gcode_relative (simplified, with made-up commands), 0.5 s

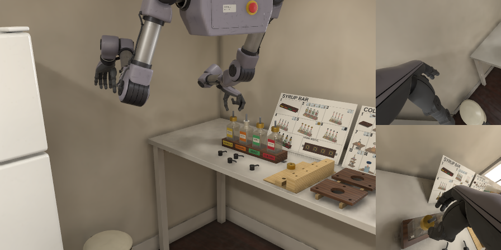R 442 -310 211, 0 0 -100, -44 -90 0, 49, tips 15 15 124, 23 79 125, 5 79 125, -11 40 66, -27 38 59. L 430 331 396, 0 0 -100, -100 0 0, 96, tips 15 12 123, 26 -105 124, 5 -106 125, -16 -106 122, -40 -102 103. Base. Camera -1183 706 703, 87 -40 -29, -43 -90 -4

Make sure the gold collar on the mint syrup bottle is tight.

T1 G91 G1 X-99.6 Y-27.2 Z14.4 A-0.1 B-0.1 C12.1 S48.9
